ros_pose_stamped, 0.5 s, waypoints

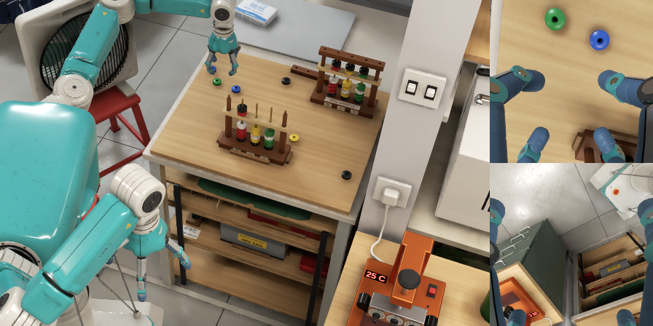R 349 -296 1198, 0 0 -100, 0 100 0, 126, tips 0 -73 123, 72 0 123, 0 72 123, -72 0 123. L 419 593 896, -1 0 -100, 71 70 -1, 62, tips 0 37 123, 37 0 123, 0 -38 123, -37 0 123. Base. Camera 543 -1028 2349, -2 65 -76, 100 6 3
right_pose: {position: {x: 0.3491, y: -0.2963, z: 1.1975}, orientation: {x: 0.000, y: 1.000, z: 0.000, w: 0.001}}
right_gripper: {position: 0.1261}
right_thumb: {thumb_x: 0.0000, thumb_y: -0.0726, thumb_z: 0.1232}
right_index: {index_x: 0.0724, index_y: 0.0000, index_z: 0.1233}
right_middle: {middle_x: 0.0000, middle_y: 0.0724, middle_z: 0.1233}
right_ring: {ring_x: -0.0724, ring_y: 0.0000, ring_z: 0.1233}
left_pose: {position: {x: 0.4186, y: 0.5926, z: 0.8960}, orientation: {x: -0.387, y: -0.922, z: 0.002, w: 0.003}}
left_gripper: {position: 0.0617}
left_thumb: {thumb_x: 0.0000, thumb_y: 0.0374, thumb_z: 0.1232}
left_index: {index_x: 0.0370, index_y: 0.0000, index_z: 0.1226}
left_middle: {middle_x: 0.0000, middle_y: -0.0377, middle_z: 0.1230}
left_ring: {ring_x: -0.0374, ring_y: 0.0000, ring_z: 0.1227}
base: {forward: 0.0000, left: 0.0000, turn_left: 0.000}

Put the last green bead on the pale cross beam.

right_pose: {position: {x: 0.3492, y: -0.2963, z: 1.1975}, orientation: {x: 0.000, y: 1.000, z: 0.000, w: 0.001}}
left_pose: {position: {x: 0.3959, y: 0.6540, z: 0.8400}, orientation: {x: -0.346, y: -0.938, z: 0.000, w: 0.003}}
left_gripper: {position: 0.0614}
left_thumb: {thumb_x: 0.0000, thumb_y: 0.0367, thumb_z: 0.1231}
left_index: {index_x: 0.0372, index_y: 0.0000, index_z: 0.1225}
left_middle: {middle_x: 0.0000, middle_y: -0.0371, middle_z: 0.1229}
left_ring: {ring_x: -0.0367, ring_y: 0.0000, ring_z: 0.1226}
base: {forward: -0.0003, left: 0.0000, turn_left: 0.000}
